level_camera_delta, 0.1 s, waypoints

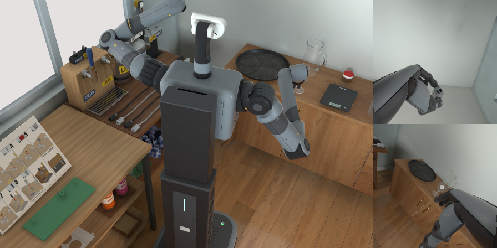R 509 1184 1491, 0 100 0, 32 0 95, 96, tips 17 -13 122, 29 106 123, 6 107 125, -18 107 121. L -32 531 1642, -25 -82 51, -84 -7 -53, 9, tips 16 -28 123, 25 -61 125, 6 -45 64, -14 -43 57. Base. Camera 1395, 0 68 73, 100 1 0

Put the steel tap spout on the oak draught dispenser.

R500500500 L517550536491496509491t506473490i498526487m500500500r500501500 B500500500
